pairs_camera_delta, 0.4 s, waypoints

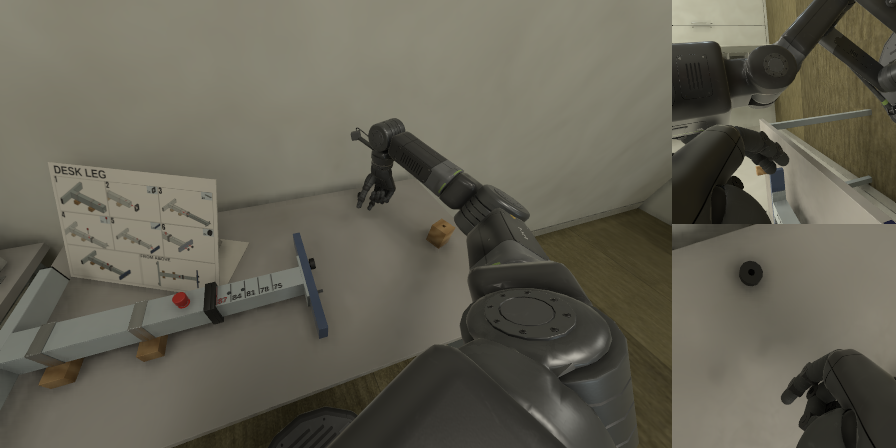R 92 -58 748, -43 87 25, 56 4 83, 36, tips 15 12 124, 15 82 125, 7 43 74, -10 41 66, -21 39 60. L -445 392 161, 14 -4 99, -98 -18 13, 81, tips 15 2 124, 23 -94 125, 6 -95 125, -10 -41 66, -22 -40 59. Base. Head -37 42. Camera 579, 3 -71 -70

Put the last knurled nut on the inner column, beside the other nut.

R: position x=+23 y=-42 z=+68 rotation rx=+15.9 ry=-1.2 rz=-14.9 grip=+1 thumb thumb_x=+0 thumb_y=+0 thumb_z=+0 index index_x=+0 index_y=+0 index_z=+0 middle middle_x=-1 middle_y=+0 middle_z=-1 ring ring_x=+0 ring_y=+0 ring_z=+0 little little_x=+0 little_y=+0 little_z=+0 | L: position x=+0 y=+0 z=+0 rotation rx=+0.0 ry=+0.0 rz=+0.0 grip=+1 thumb thumb_x=+0 thumb_y=+1 thumb_z=+0 index index_x=+0 index_y=-1 index_z=+0 middle middle_x=+0 middle_y=-1 middle_z=+0 ring ring_x=+0 ring_y=+0 ring_z=+0 little little_x=+0 little_y=+0 little_z=-1 | base forward=+0 left=+0 turn_left=+0.0
